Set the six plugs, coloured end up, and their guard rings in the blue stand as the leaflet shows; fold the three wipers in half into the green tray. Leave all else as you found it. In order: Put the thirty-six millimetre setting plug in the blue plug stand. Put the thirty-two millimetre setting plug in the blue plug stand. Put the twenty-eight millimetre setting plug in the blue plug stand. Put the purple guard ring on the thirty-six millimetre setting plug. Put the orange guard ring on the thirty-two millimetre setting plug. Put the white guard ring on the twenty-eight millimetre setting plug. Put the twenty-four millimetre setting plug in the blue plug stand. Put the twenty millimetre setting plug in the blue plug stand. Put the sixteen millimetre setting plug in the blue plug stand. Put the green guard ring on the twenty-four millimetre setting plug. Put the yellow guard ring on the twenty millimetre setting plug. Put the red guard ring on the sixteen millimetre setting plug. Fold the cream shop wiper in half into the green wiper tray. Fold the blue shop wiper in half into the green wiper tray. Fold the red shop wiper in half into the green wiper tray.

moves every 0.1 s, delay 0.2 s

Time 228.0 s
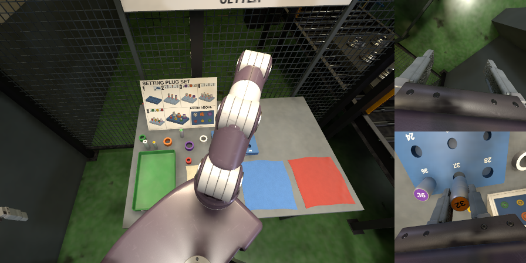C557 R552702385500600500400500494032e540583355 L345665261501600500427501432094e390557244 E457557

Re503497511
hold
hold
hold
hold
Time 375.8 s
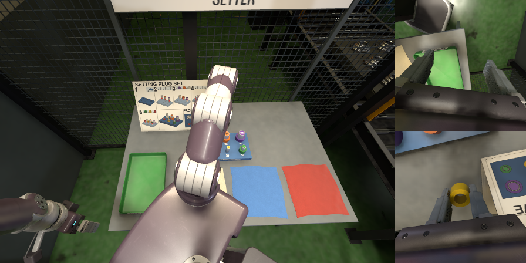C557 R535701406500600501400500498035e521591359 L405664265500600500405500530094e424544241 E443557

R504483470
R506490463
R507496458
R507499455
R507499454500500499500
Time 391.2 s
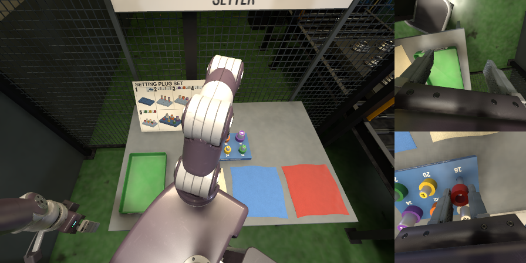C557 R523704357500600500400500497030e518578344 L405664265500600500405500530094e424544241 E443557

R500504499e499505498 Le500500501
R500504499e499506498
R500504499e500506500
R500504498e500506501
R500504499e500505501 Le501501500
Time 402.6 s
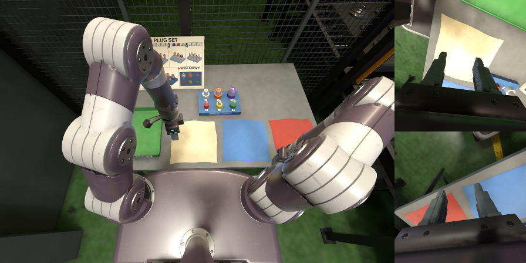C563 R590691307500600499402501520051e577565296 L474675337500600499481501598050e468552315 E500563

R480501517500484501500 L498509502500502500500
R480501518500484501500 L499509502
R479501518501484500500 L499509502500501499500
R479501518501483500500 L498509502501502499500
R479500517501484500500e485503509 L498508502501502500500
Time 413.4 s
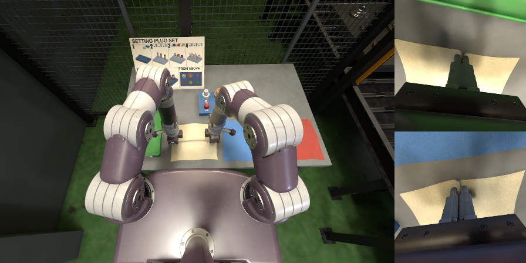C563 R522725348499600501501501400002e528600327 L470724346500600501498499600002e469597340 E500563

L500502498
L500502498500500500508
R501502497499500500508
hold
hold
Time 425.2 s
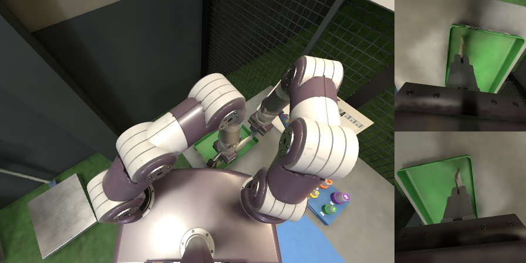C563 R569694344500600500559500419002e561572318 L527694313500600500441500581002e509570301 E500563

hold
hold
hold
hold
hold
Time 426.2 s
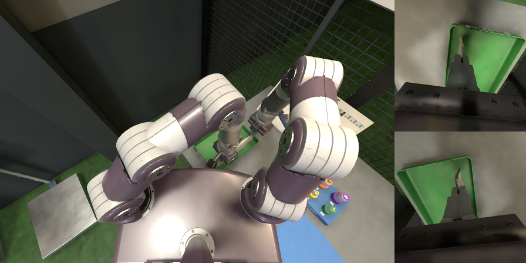C563 R569694344500600500559500419002e561572318 L527694313500600500441500581002e509570301 E500563

R499503500501499499500 L498504500
R498508501 L498509502500499500500
R496511504500500499500 L496512505
R493512508499500498500 L493512508499500499500
R490510511497500497500 L490511512497500497500
R489508513495500496500 L488509514495500496500
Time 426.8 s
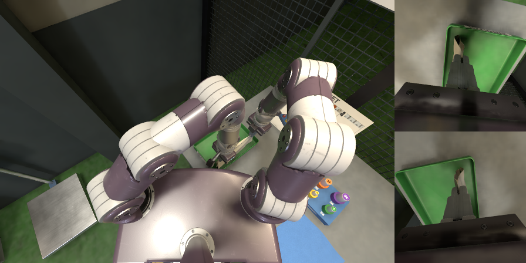C563 R568699346501600499559498420002e560576321 L525699316500600499441501580002e509574305 E500563

R489509513495500496500 L488509513494500496500
R490511511495500496500 L490511511495500496500
R491512510495500496500 L491512510495500496500
R491512509496499496500 L491512509495500496500
R491513509496500496500 L491513510495500496500
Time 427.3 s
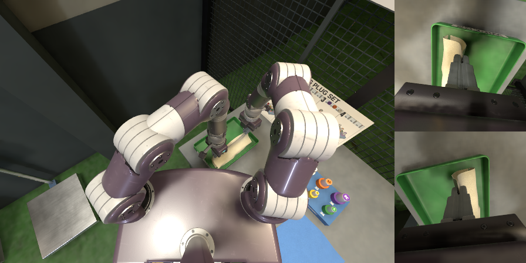C563 R563705353508599489559486420002e554585328 L521705322508599489441514580002e502581314 E500563

R491513510495500496500 L491513510496500496500
R491513510495500496500 L490513510496500496500
R491513511496500496500 L490513511496500496500
R490513511497500497500 L490514511496500497500
R491512510497500497500 L491513511496500497500
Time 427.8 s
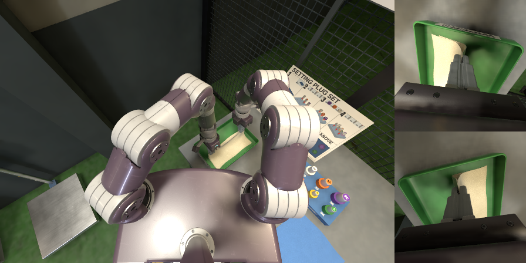C563 R559713359516597480557474422002e548597334 L516713328515597480442525578002e495591322 E500563

R491513510497500497500 L491513510496500497500
R491513511497499497500 L490512510497500497500
R492510509498499498500 L492510508498500498500
R494506506499500499500 L494507506499500499500
R497503502 L497503502
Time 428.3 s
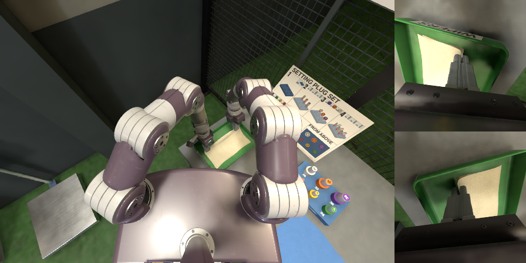C563 R555720365520594474556467424002e544610337 L512720334520594473444533576002e489600328 E500563

L498501500
L499500499500500500500
hold
hold
hold
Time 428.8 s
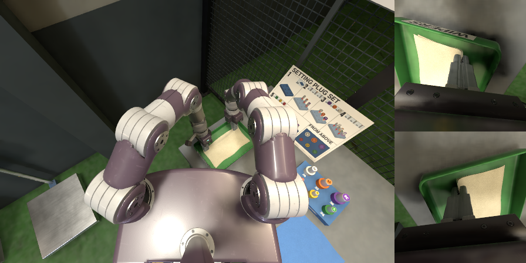C563 R554721365520594473556466424002e543612338 L511721335520594473444534576002e488601329 E500563

R499499500
hold
hold
R499499499
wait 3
R500499499500500500527 L500499499500500500527
hold
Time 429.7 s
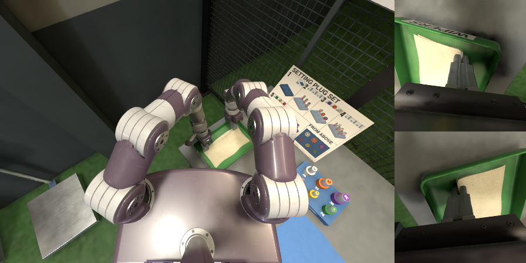C563 R554721366520594473556466424002e543612338 L511721335520594473444534576002e488601329 E500563

hold
L499499499
hold
hold
hold
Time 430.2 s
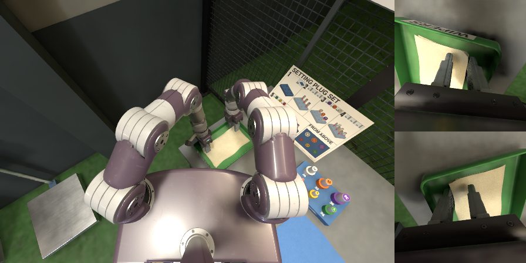C563 R554721366520594473556466424029e543612338 L511721335520594473444534576029e488601329 E500563

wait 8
R499498498
hold
R499499499
hold
R499498500 L499498500
R498495501 L498495501501500500500
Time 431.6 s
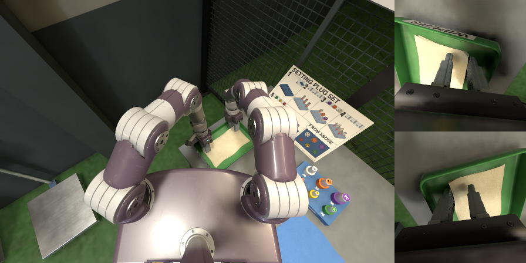C563 R554721366520594473556466424029e543612338 L511721335520594473444534576029e488601329 E500563

R496492503501501501500 L497491503502500501500
R495488505503501502500 L495487505504500502500
R495484505505501504500 L495484506505500503500
R496481503506500505500 L496483503506500505500
R498482500506500505500 L499482500506500505500
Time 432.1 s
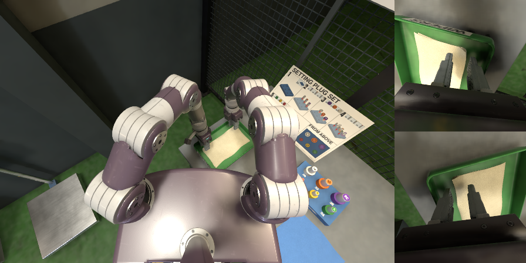C563 R552716368517596477556471422029e543606337 L510716337517596478443528577029e488595328 E500563

R500482499507500505500 L500482499507500505500
R500482499507500505500 L500483498507500506500
R500482499507500505500 L500482498507500506500
R500481498507500505500 L500482499507500505500
R501481496506500505500 L501482497507500505500
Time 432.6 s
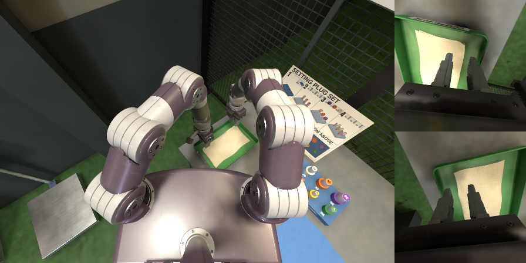C563 R551707369508599490558487420029e546593333 L509707338508599490441512580029e492584323 E500563

R502482495505500504500 L502482495506500504500
R503485495504500503500 L503485495504500503500
R502489495503500502500 L501489495502500503500
R501494497
L499498499501500500500
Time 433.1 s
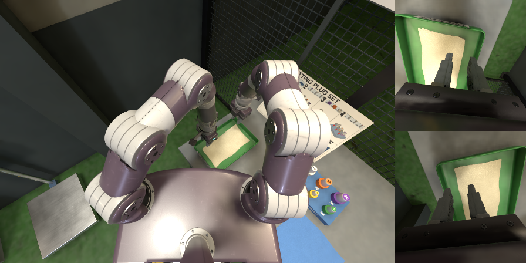C563 R553699367501600500559499419029e549582328 L511698336501600500441501581029e495575318 E500563

R499499500e501497507 Le500500499
L499499499500500500500
L500499499
R499499498
hold
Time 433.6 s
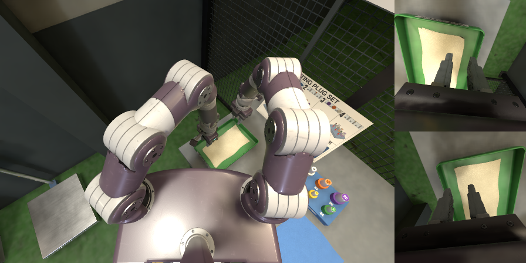C563 R553699367501600500559499419029e550582330 L511699336500600500441500581029e495576317 E500563

hold
L498499499
hold
hold
hold
B499499498
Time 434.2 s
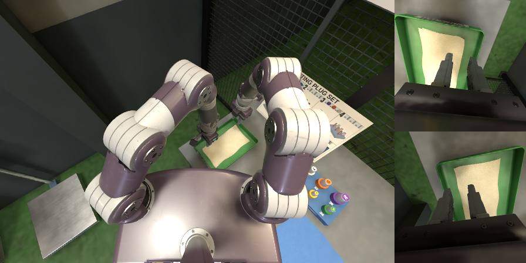C563 R553699367501600500559499419029e550582330 L510699336500600500441500581029e495576317 E500563

B496495491
L499499498 B490490481
R501499498500500501500 B485485471
B480479461
B475475452
B470471444
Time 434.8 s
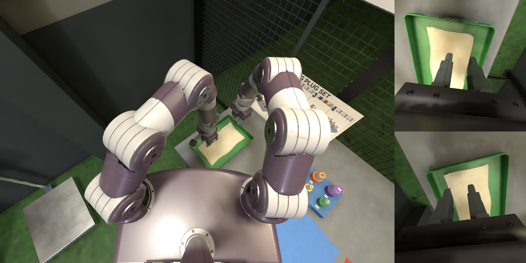C563 R553699366501600499559499419029e554582326 L511699335501600500441500581029e499575315 E500563

B467468436
B464465431
B460463426
B458461422
B457460420
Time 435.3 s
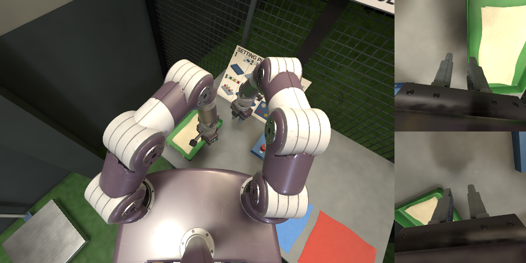C563 R553699366501600499559499419029e555582325 L510699335501600500441500581029e500575314 E500563

B457460419
B457460420
B458461421
B460463424
B463465429
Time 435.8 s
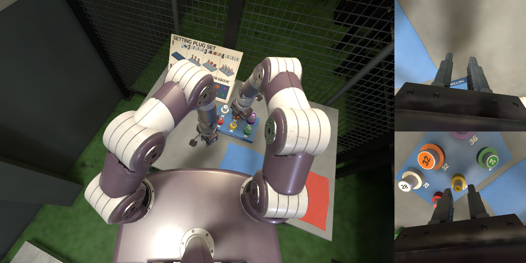C563 R552699366500600499559499419029e554582326 L510699335500600500441500581029e499575315 E500563

B466467435
B469470442
B474474450
B479479458
B483484468
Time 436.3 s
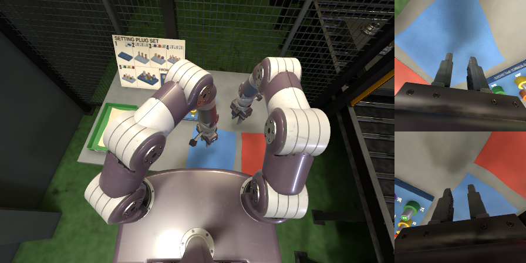C563 R552699367500600500559499419029e551582328 L509699336500600500441500581029e496575316 E500563

R498499500 B488489478
B494493488
hold
hold
hold
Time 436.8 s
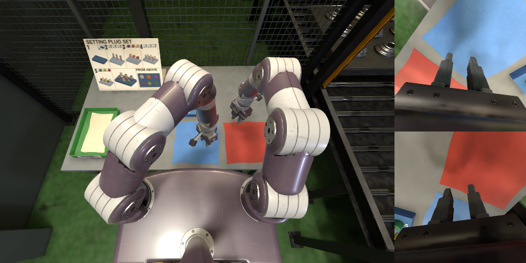C563 R552699367500600500559500419029e549582331 L510699336500600500441500581029e494575318 E500563

hold
hold
R496500494501503500521 L493501500500504500520
R492501492501507501500 L485503503500507501500
R486503488500511501500 L476504505500511501500
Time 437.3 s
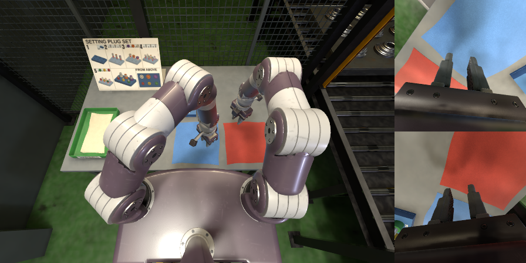C563 R553699367501600500558500419032e549582329 L510699336500600500442500581029e495576318 E500563

R482504485500514500500 L470505506500514500500
R480505482500515500500 L468506507501515500500
R480506481500515500500 L469505507501515500500
R480505482500515500500 L471505508500515500500
R479506481500515500500 L471506508500515501500
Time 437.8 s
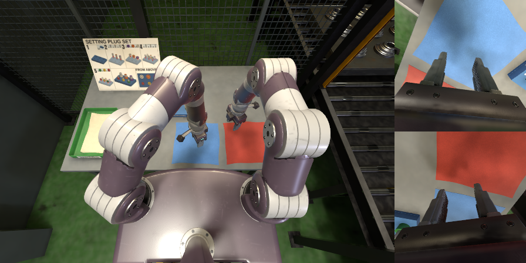C563 R545702359500600500538500407050e544581327 L497702339500600500462500593049e486577323 E500563

R478506481500515501500 L472506508501515501500
R477505481500515501500 L473505508501515501500
R476505481500515500500 L473505508500515501500
R477505481499514500500 L475505508500514500500
R481504485500511501500 L480504507501512500500
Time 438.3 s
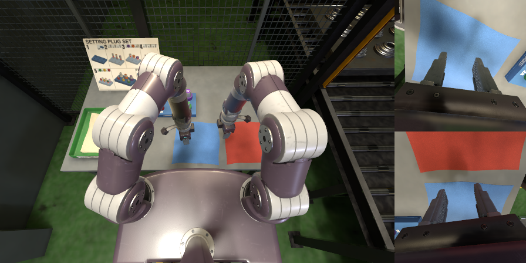C563 R533705350500600501510501401050e535582325 L482705344500600500490500599049e475580330 E500563

R486503489500508501500 L486503505501509501500
R492501493 L493501502
R498500497500502500500 L498499500500501500500
hold
hold
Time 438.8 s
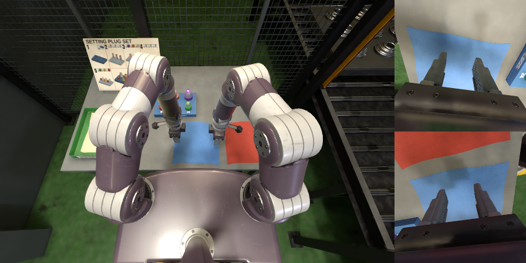C563 R526707344500600500495500400050e531583324 L474707347500600500506500600049e471581332 E500563

hold
hold
hold
L501500499
R501499499 L502500500
hold
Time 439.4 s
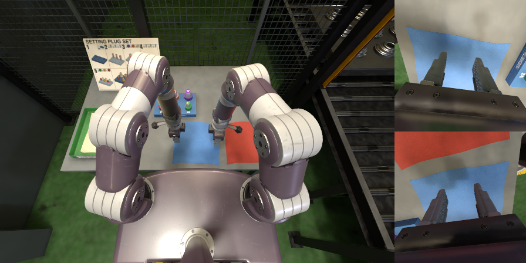C563 R526707344500600500494500400050e530583324 L474707347500600500506500600049e471581332 E500563

hold
hold
R500505499500499500500 L499505498
R499512500 L499511497500499500500
R499519500500498500500 L498518497500498500500
R499523501 L498523497
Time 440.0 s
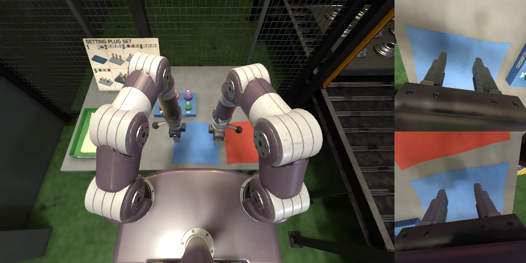C563 R526709344500600500495500400050e530585325 L475709347500600500506500600049e471584333 E500563

R500525500500499501500 L498525497
R500523499 L499523497
R500518499 L500518498
R500512499 L500512498
R500506499 L500505499
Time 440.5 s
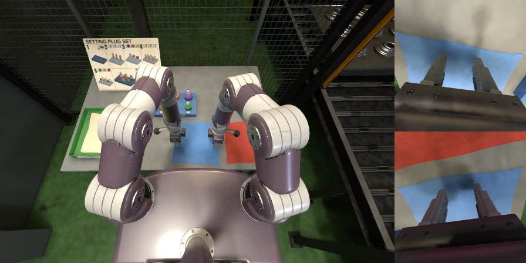C563 R526722344500600499497499400050e530597328 L474721346500600500504500600049e471595335 E500563

L500501499
hold
hold
hold
R500500499
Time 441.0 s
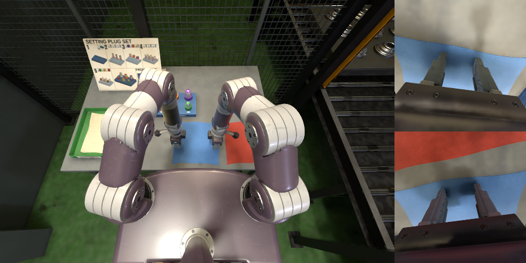C563 R526724345500600500497500400050e530598328 L474724346500600500504500600049e471597336 E500563

R500501499
R500501499
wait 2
R500500499 L500500499
R500501499 L500502499
R500502499 L500503499
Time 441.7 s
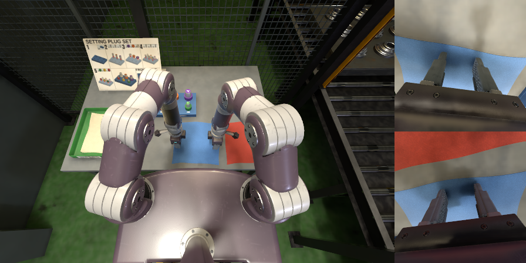C563 R526725345500600500497500400050e530599328 L474724346500600500504500600049e471597336 E500563

R500502499 L500502499
R500501499 L500502499
R500502499 L500502499
L500501499500501500500
hold
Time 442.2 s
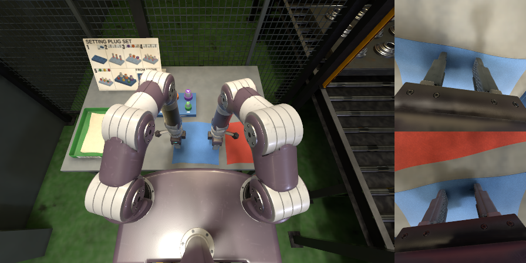C563 R526726345500600500497500400050e530600329 L474725346500600500504500600049e471599336 E500563

hold
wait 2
R500502499500500500497 L500501499500500499497
hold
R500502500501500500497 L500501500501500500497
Le498502496
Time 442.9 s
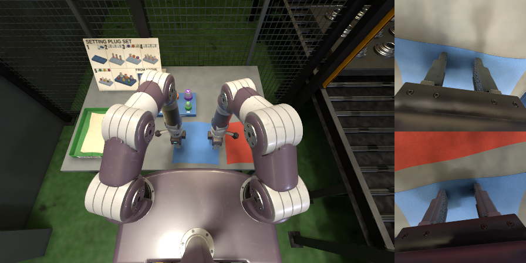C563 R526726345500600499497499400048e529600329 L474725346500600500505500600047e471599336 E500563

R500502500500500500497 L500501500500500500497
hold
R500502500501500500497 L500501501501500500497
hold
R500502499500500500497 L500501500501500500497
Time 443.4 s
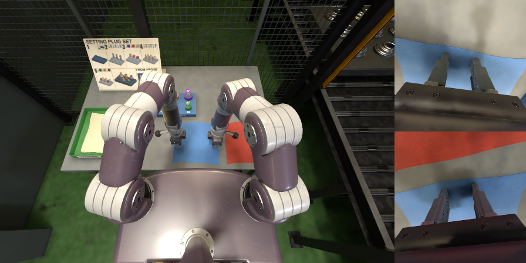C563 R526726345500600500497500400041e529600329 L474725346500600499504501600039e471599336 E500563

hold
R500502500501500501497 L500501500500500500497
hold
R500502500500500500497 L500501500500500500497
hold
